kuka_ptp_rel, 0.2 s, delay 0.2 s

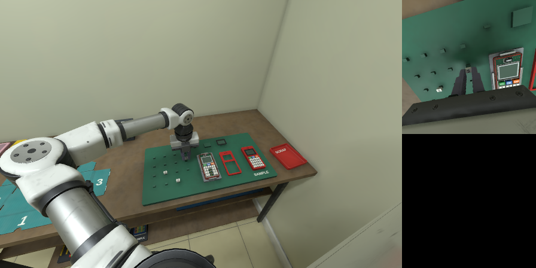R joints -36 102 95 111 80 81 117, 682 -149 49, 0 0 -100, -18 -98 0, 14. Torso joints 569. Base. Camera 247 -33 569, 69 -30 -66, -40 -92 0

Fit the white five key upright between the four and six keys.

PTP_REL {A1 2.25, A2 1.78, A3 -0.66, A4 3.79, A5 -1.37, A6 -0.96, A7 -5.87}
GRIP(12.1)
SET_torso({t1 -1.6})
